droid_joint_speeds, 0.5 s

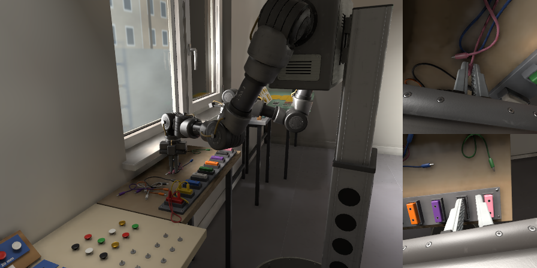R joints 7 2 -20 108 15 -97 -9, 490 -158 847, 30 7 -95, 26 -97 1, 22. L joints 25 -4 -19 70 2 -97 -46, 543 142 768, -3 8 -100, -89 -46 -1, 8. Torso joints 830. Base. Camera -154 1007 1235, 52 -81 -27, -85 -53 -2

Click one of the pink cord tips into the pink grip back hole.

[0.00, 0.00, 0.00, 0.00, 0.00, 0.00, 0.00, 0.80, -0.24, 0.06, -0.15, 0.79, 0.16, 0.02, 0.32, 1.00, 0.000, 0.000, 0.000, 0.000]
